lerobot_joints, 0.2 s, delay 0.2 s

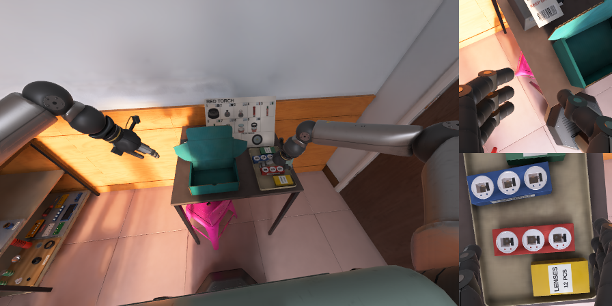R joints 91 52 -112 100 -54 -19 -133, 600 -304 870, 36 -1 -93, -4 -100 0, 126, tips 0 -75 145, 23 74 147, 0 74 147, -23 74 147. L joints 80 58 -67 101 -81 -2 -168, 595 265 1036, 29 -29 -91, -51 -85 10, 50, tips 0 35 145, 23 -33 147, 0 -33 147, -23 -33 147. Torso joints 762. Base. Camera 135 -9 1488, 68 -8 -73, -12 -99 0
{"right_j1.pos": 90.7, "right_j2.pos": 52.2, "right_j3.pos": -112.1, "right_j4.pos": 100.1, "right_j5.pos": -54.2, "right_j6.pos": -19.2, "right_j7.pos": -133.4, "right_grip.pos": 100, "right_thumb_x.pos": 0.0, "right_thumb_y.pos": -75.3, "right_thumb_z.pos": 145.1, "right_index_x.pos": 23.0, "right_index_y.pos": 73.7, "right_index_z.pos": 146.7, "right_middle_x.pos": 0.0, "right_middle_y.pos": 73.7, "right_middle_z.pos": 146.7, "right_ring_x.pos": -23.0, "right_ring_y.pos": 73.7, "right_ring_z.pos": 146.7, "left_j1.pos": 79.7, "left_j2.pos": 57.8, "left_j3.pos": -67.2, "left_j4.pos": 101.4, "left_j5.pos": -80.5, "left_j6.pos": -1.9, "left_j7.pos": -167.9, "left_grip.pos": 40, "left_thumb_x.pos": 0.0, "left_thumb_y.pos": 35.0, "left_thumb_z.pos": 145.1, "left_index_x.pos": 23.0, "left_index_y.pos": -33.0, "left_index_z.pos": 146.7, "left_middle_x.pos": 0.0, "left_middle_y.pos": -33.0, "left_middle_z.pos": 146.7, "left_ring_x.pos": -23.0, "left_ring_y.pos": -33.0, "left_ring_z.pos": 146.7, "t1.pos": 761.7, "forward.pos": 0.0, "left.pos": 0.0, "turn_left.pos": 0.0}

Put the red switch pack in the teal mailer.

{"right_j1.pos": 86.8, "right_j2.pos": 50.3, "right_j3.pos": -113.0, "right_j4.pos": 96.6, "right_j5.pos": -49.8, "right_j6.pos": -20.2, "right_j7.pos": -135.8, "right_grip.pos": 100, "right_thumb_x.pos": 0.0, "right_thumb_y.pos": -75.3, "right_thumb_z.pos": 145.1, "right_index_x.pos": 23.0, "right_index_y.pos": 73.6, "right_index_z.pos": 146.7, "right_middle_x.pos": 0.0, "right_middle_y.pos": 73.6, "right_middle_z.pos": 146.8, "right_ring_x.pos": -23.0, "right_ring_y.pos": 73.6, "right_ring_z.pos": 146.7, "left_j1.pos": 79.7, "left_j2.pos": 57.8, "left_j3.pos": -67.2, "left_j4.pos": 101.4, "left_j5.pos": -80.5, "left_j6.pos": -1.9, "left_j7.pos": -167.9, "left_grip.pos": 40, "left_thumb_x.pos": 0.0, "left_thumb_y.pos": 34.8, "left_thumb_z.pos": 145.2, "left_index_x.pos": 23.0, "left_index_y.pos": -32.9, "left_index_z.pos": 146.9, "left_middle_x.pos": 0.0, "left_middle_y.pos": -32.9, "left_middle_z.pos": 146.9, "left_ring_x.pos": -23.0, "left_ring_y.pos": -32.9, "left_ring_z.pos": 146.9, "t1.pos": 761.7, "forward.pos": 0.1, "left.pos": 0.3, "turn_left.pos": 0.0}
